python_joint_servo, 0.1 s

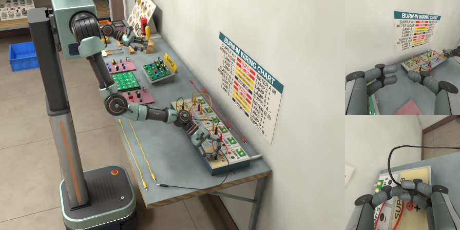R joints 7 21 65 -32 -41 -155, 546 -558 78, 53 -63 -57, -82 -18 -55, 0, tips 0 -7 129, 12 5 130, -12 -2 128. L joints -32 21 139 48 -38 59, 421 150 323, 77 -54 -33, -57 -82 0, 18, tips 0 18 130, 12 -17 130, -12 -17 130. Torso joints 870. Base. Camera -65 -1645 1197, 27 76 -59, 94 -34 0
right.servo_j([0.116, 0.375, 1.141, -0.564, -0.715, -2.700])
right.gripper.move(0.000)
right.move_thumb(0.000, -0.007, 0.129)
right.move_index(0.012, 0.005, 0.130)
right.move_middle(-0.012, -0.002, 0.128)
left.servo_j([-0.555, 0.367, 2.420, 0.838, -0.668, 1.038])
left.gripper.move(0.018)
left.move_thumb(0.000, 0.018, 0.130)
left.move_index(0.012, -0.017, 0.130)
left.move_middle(-0.012, -0.017, 0.130)
torso.move(0.870)
base.move(0.000, 0.000, 0.000)

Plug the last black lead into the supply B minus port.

right.servo_j([0.125, 0.367, 1.099, -0.574, -0.698, -2.685])
right.move_thumb(0.000, 0.010, 0.117)
right.move_index(0.012, -0.009, 0.122)
right.move_middle(-0.012, -0.011, 0.122)
left.servo_j([-0.547, 0.351, 2.421, 0.832, -0.686, 1.034])
left.gripper.move(0.019)
left.move_thumb(0.000, 0.019, 0.129)
left.move_index(0.012, -0.017, 0.131)
left.move_middle(-0.012, -0.017, 0.131)
base.move(0.000, 0.000, -0.001)
